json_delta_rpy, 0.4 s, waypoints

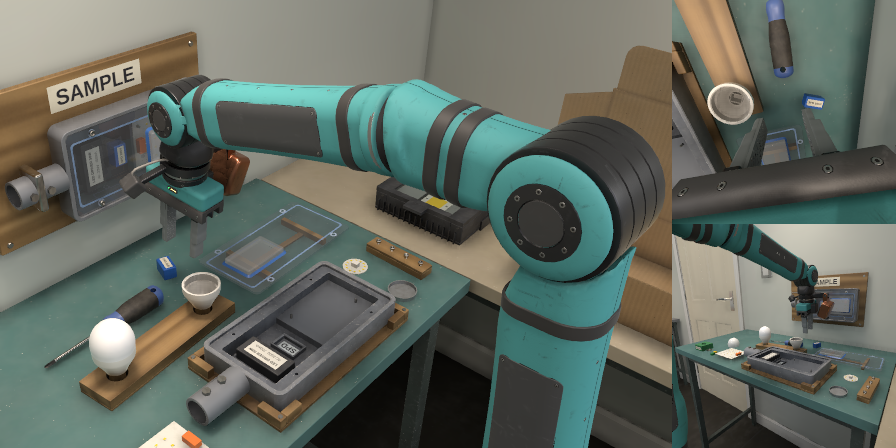R 631 194 105, 11 6 -99, 88 45 12, 45. Camera -263 468 751, 71 -43 -55, -49 -87 5

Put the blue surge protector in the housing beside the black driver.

{"arm": {"position": {"x": 64.1, "y": 10.4, "z": -49.2}, "rotation": {"roll": 1.3, "pitch": -2.7, "yaw": -24.9}}}
